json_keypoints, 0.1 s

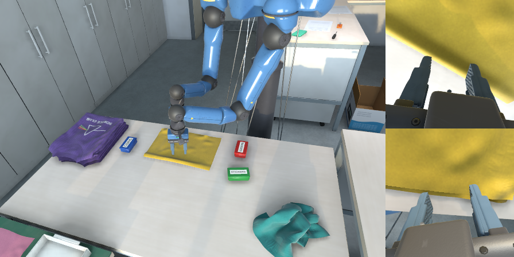R 449 -74 846, 7 -4 -100, 86 -51 8, 52. L 550 108 861, 7 -2 -100, -86 51 -7, 49. Base. Camera 919 925 1713, -38 -68 -63, -84 54 -8
{"right": {"points": [440.4, -69.3, 965.2, 417.8, -55.2, 842.8, 479.6, -92.0, 848.4]}, "left": {"points": [541.8, 110.0, 981.0, 520.4, 125.2, 859.0, 579.4, 90.2, 863.6]}, "base": [0.0, 0.0, 0.000]}

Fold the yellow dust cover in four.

{"right": {"points": [432.4, -45.8, 963.1, 409.4, -27.0, 841.4, 466.8, -70.6, 845.2]}, "left": {"points": [550.6, 102.7, 973.8, 527.4, 122.7, 852.2, 585.3, 78.8, 855.7]}, "base": [0.0, 0.1, 0.000]}
